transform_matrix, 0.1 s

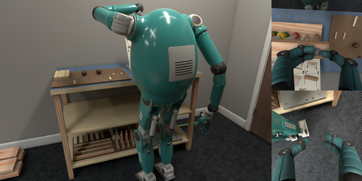R -99 -324 413, 30 13 -94, -24 -95 -21, 39, tips 0 -29 145, 12 28 147, -12 28 147. L 339 -39 1061, 0 0 -100, 19 98 0, 15, tips 0 18 130, 12 -13 131, -12 -15 131. Base. Camera -954 673 1237, 82 -43 -37, -47 -88 -1
right matrix: 0.922 -0.244 0.302 -0.099 -0.294 -0.947 0.130 -0.324 0.254 -0.208 -0.944 0.413; gripper: 0.039; thumb: 0.000 -0.029 0.145; index: 0.012 0.028 0.147; middle: -0.012 0.028 0.147
left matrix: -0.982 0.191 0.003 0.339 0.191 0.982 0.003 -0.039 -0.002 0.003 -1.000 1.061; gripper: 0.015; thumb: 0.000 0.018 0.130; index: 0.012 -0.013 0.131; middle: -0.012 -0.015 0.131
base: 0.000 0.000 0.000

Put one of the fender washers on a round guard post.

right gripper: 0.040; index: 0.012 0.028 0.146; middle: -0.012 0.028 0.146
left thumb: 0.000 0.019 0.130; index: 0.012 -0.014 0.131; middle: -0.012 -0.016 0.131
